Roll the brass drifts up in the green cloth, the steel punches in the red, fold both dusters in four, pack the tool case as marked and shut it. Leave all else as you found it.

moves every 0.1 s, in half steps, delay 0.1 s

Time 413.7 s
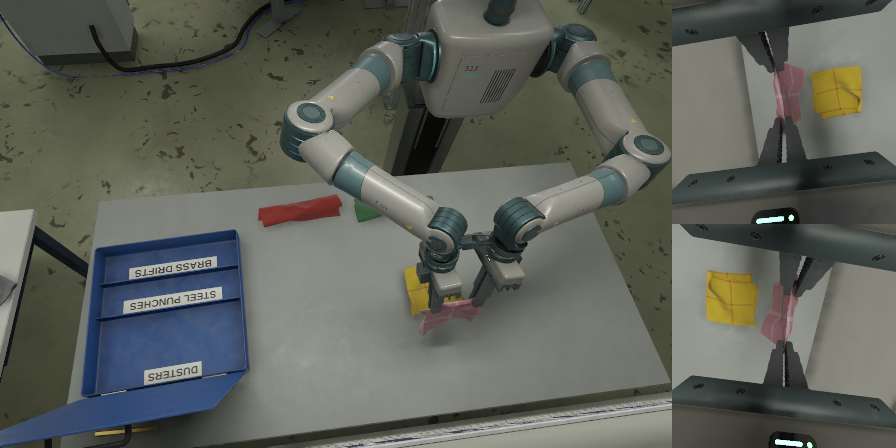C563 R565740312514595471517469407004e488671385 L590740316497595468483531594007e665681379

B499472500
B500467500
B499462500
B499457500
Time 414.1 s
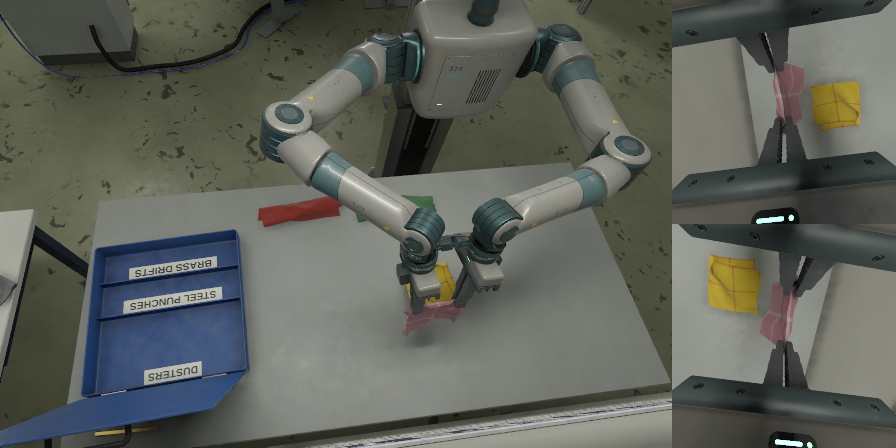C563 R553740311514595471517469407004e475671384 L578740315497595468483531594007e652681378

B499453500
B499449500
B498445500
B498442500
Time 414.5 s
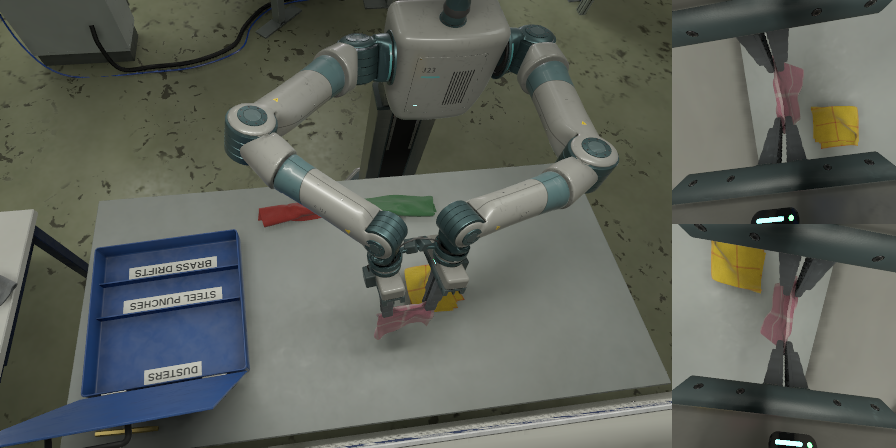C563 R533740309514595471517469407004e454671382 L558740313497595468483531594007e631681376

B498439499
B498436499
B498433500
B499431500
